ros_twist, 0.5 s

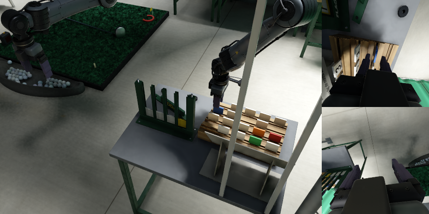R 501 -405 357, 0 0 -100, 0 -100 0, 94. L 151 225 101, -1 0 -100, -100 4 1, 32. Base. Camera 1054 428 1022, -61 -34 -72, -43 90 -6

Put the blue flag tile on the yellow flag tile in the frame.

right_twist: {linear: {x: 0.000, y: 0.000, z: 0.000}, angular: {x: 0.00, y: 0.00, z: 0.00}}
right_gripper: {position: 0.094}
left_twist: {linear: {x: -0.005, y: 0.008, z: -0.005}, angular: {x: 0.00, y: 0.00, z: 0.00}}
left_gripper: {position: 0.032}
cmd_vel: {linear: {x: 0.000, y: 0.000}, angular: {z: 0.000}}
